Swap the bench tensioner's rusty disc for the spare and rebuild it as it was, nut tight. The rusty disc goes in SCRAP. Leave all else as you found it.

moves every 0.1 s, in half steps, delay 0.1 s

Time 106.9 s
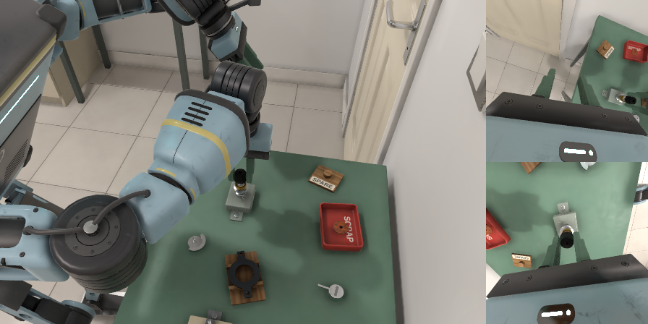C547 R499644377500600500402500518025e459599312 L510621432557582496494500400044e448605499

hold
R502498500500500500510
hold
hold
hold
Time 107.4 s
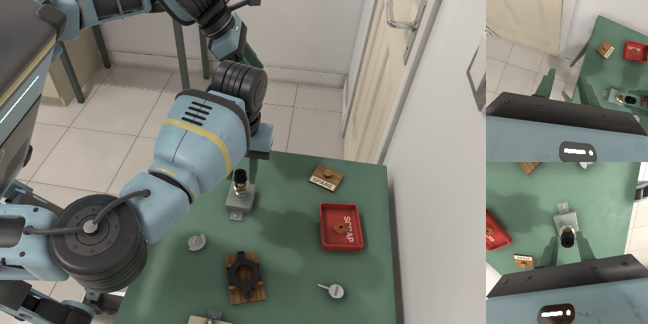C547 R500643377500600500402500518035e459599312 L510621432557582496494500400044e448605499

hold
R500502498
R500502500500482500500
R500502500500440500500
R500500500500406500500
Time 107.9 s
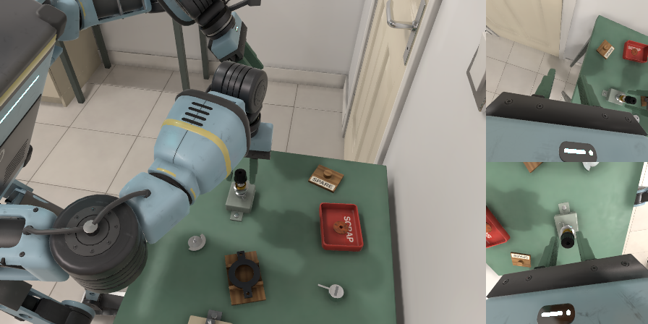C547 R500644377500600500400500507035e459599312 L510621432557582496494500400044e448605499

R500500500500394500500
R500500500500394500500
R500500500500394502500
R500500500500392502500
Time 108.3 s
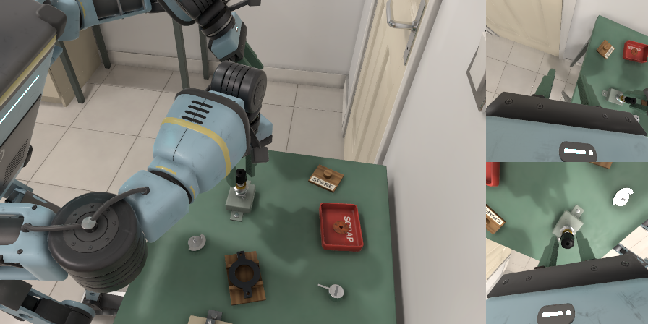C547 R500644377500600500425500433035e459598312 L510621432557582496494500400044e448605499

R500500500500392500500
R500500500500392500500
R500500500500392500500
R500500500500394502500
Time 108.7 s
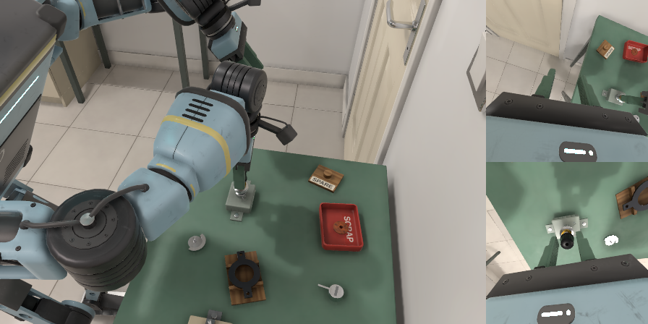C547 R500644377500600500498500400035e459597312 L510621432557582496494500400044e448605499

R500500500500392502500
R500500500500392502500
R500500500502392500500
R500500500502392500500
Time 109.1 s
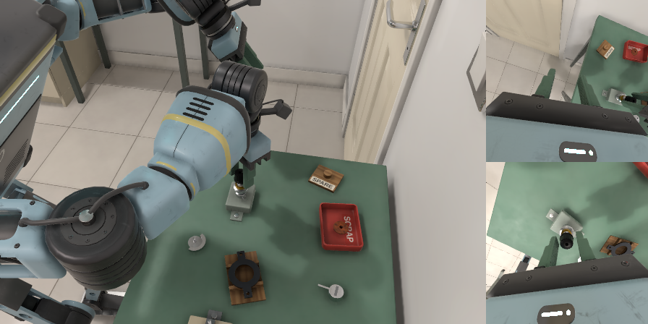C547 R500644377500600500572500430035e459596312 L510621432557582496494500400044e448605499

R500500500500392502500
R500500500500392502500
R500500500500394500500
R500500500500394500500
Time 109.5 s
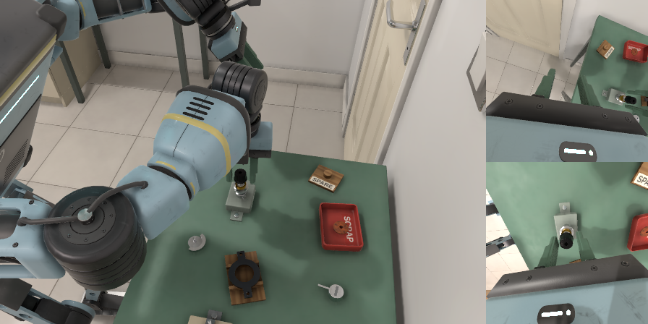C547 R500644377500600500600500505035e459595312 L510621432557582496494500400044e448605499

R500500500500392502500
R500500500500392502500
R500500500500394500500
R500500500500392500500
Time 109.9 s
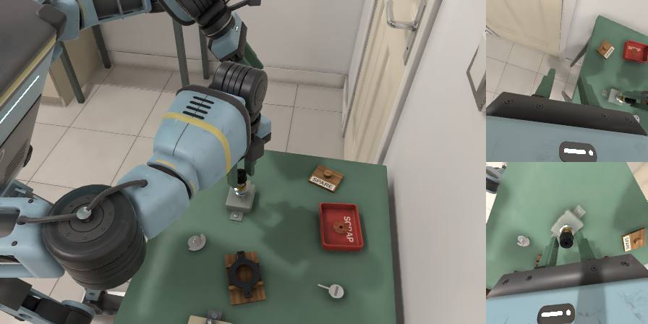C547 R500644377500600500565500576035e459594312 L510621432557582496494500400044e448605499

R500498500500392502500
R500498500500392502500
R500500500500392500500
R500500500500394500500
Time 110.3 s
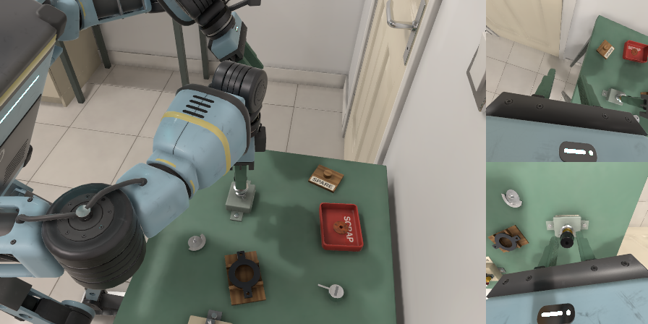C547 R499644377500600500488500599035e460594312 L510621432557582496494500400044e448605499

R500500500500392502500
R500500500500408502500
R500500500500452500500
R500500500500486500500
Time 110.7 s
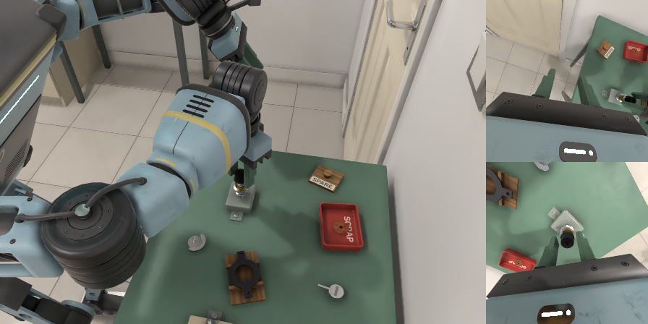C547 R499644377500600500426500568035e460593311 L510621432557582496494500400044e448605499

hold
R500500500500500500465
hold
hold
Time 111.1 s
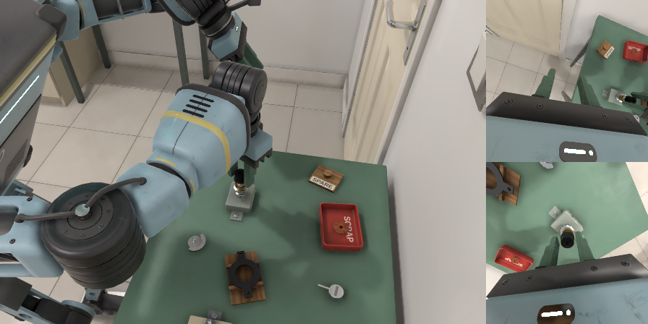C547 R499644377500600500425500566026e460593311 L510621432557582496494500400044e448605499

R502500500500502500500
R502500500500518500500
R502500500500560500500
R502500500500594498500
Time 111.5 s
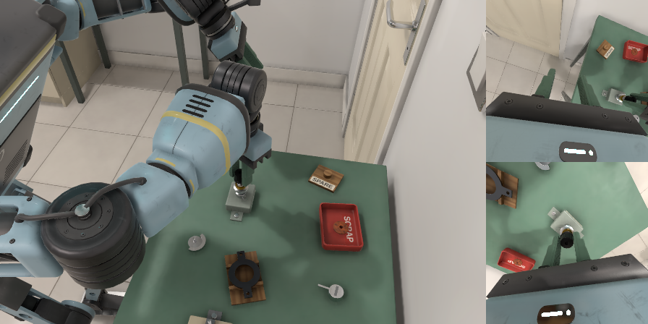C547 R499644377500600500433500574025e459593311 L510621432557582496494500400044e448605499

R502500500500606498500
R502500500500608498500
R500500500498608498500
R500500500498608498500
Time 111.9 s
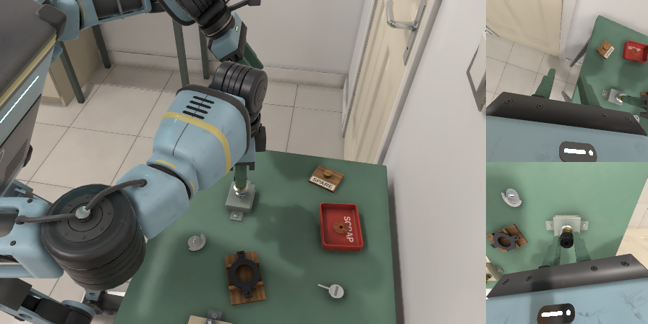C547 R499644377499600500506500600025e460594311 L510621432557582496494500400044e448605499

R500500500498608498500
R500500500498608498500
R502500500498608498500
R502500500498608498500
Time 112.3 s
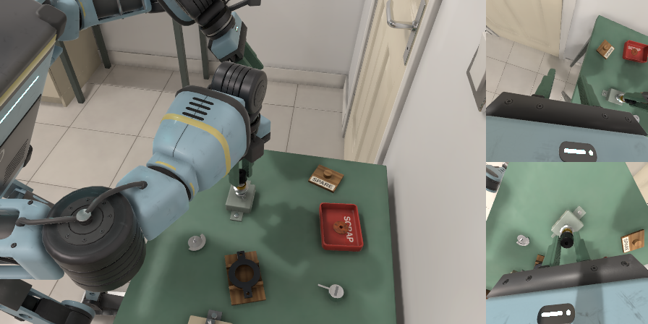C547 R499644377500600501578500563025e459595311 L510621432557582496494500400044e448605499

R502500500498606498500
R502500502498606498500
R502500502498608498500
R502500502500608498500
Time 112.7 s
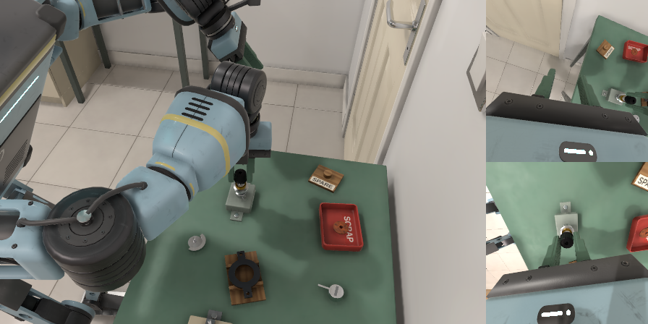C547 R499644377500600500599500487025e459595311 L509621432557582496494500400044e448605499

R502500502500608498500
R502500502500608498500
R502500502500608498500
R502500502498608498500
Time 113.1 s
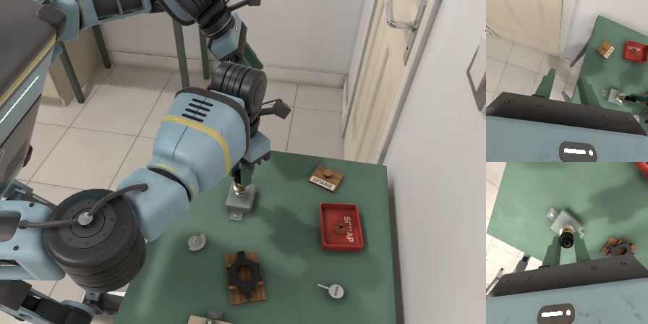C547 R499644377500600500558501418025e459596311 L510621432557582496494500400044e448605499

R502500500498608498500
R502500500498608498500
R502500500498608498500
R502500500498606498500
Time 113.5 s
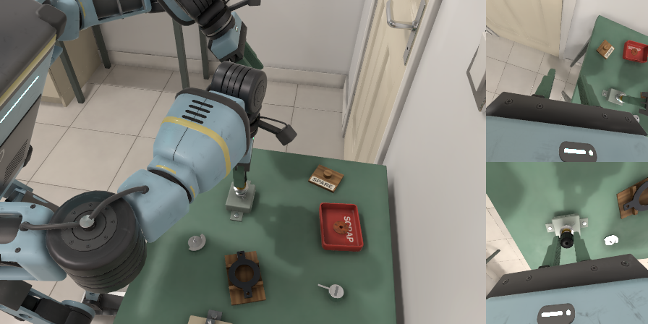C547 R499644377499600501479500402025e459597311 L510621432557582496494500400044e448605499

R502500500498608498500
R502500500498608498500
R502500500498606498500
R502500500498608498500
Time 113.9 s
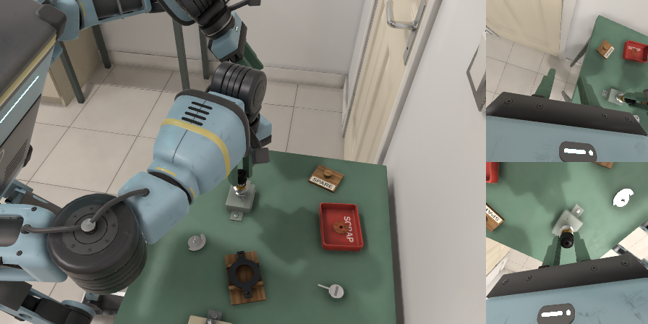C547 R499644377500600501415500448025e459598311 L510621432557582496494500400044e448605499

R502498500498608500500
R502498500498592500500
R502498500498548500500
R502498500498514500500
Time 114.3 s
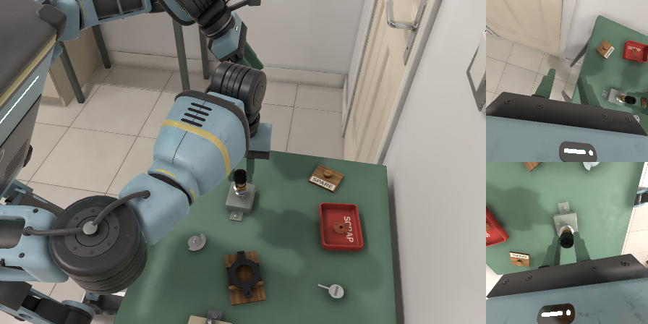C547 R499644377500600501401500516025e459599312 L510621432557582496494500400044e448605499

hold
hold
R502498500498500500510
hold
hold
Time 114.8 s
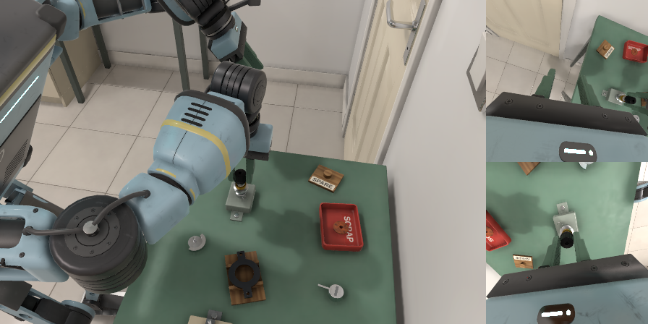C547 R499644377500600500402500518029e459599312 L510621432557582496494500400044e448605499

hold
hold
hold
R500502500500482500500
R500502500500442500500
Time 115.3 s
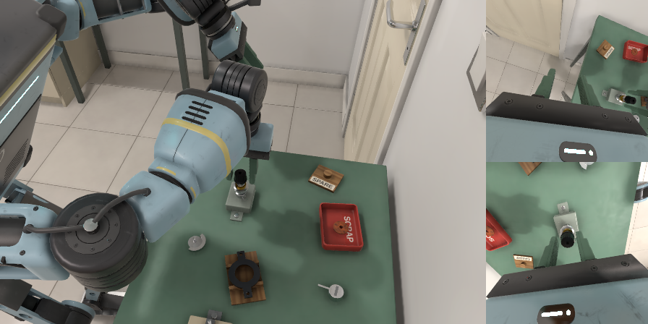C547 R500644377500600500402500518035e459599312 L510621432557582496494500400044e448605499

R500500498500410500500
R500498500500398502500
R500500500500396502500
R500500500502394502500
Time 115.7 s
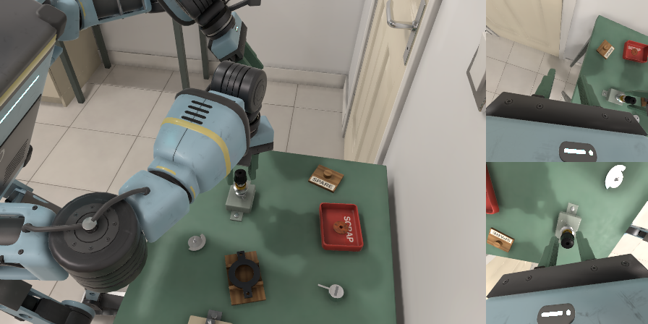C547 R500644377500600499408500460035e459598312 L510621432557582496494500400044e448605499

R500500500502394500500
R500500500500396500500
R500500500500394500500
R500500500500394502500
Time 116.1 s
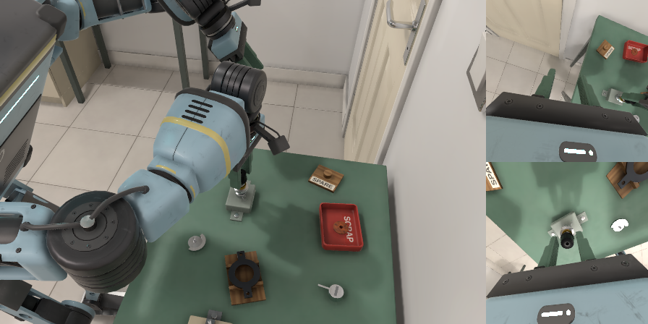C547 R499644377500600500465500406035e459597312 L510621432557582496494500400044e448605499

R500500500500396502500
R500500500500396500500
R500500500500394500500
R500500500500394500500
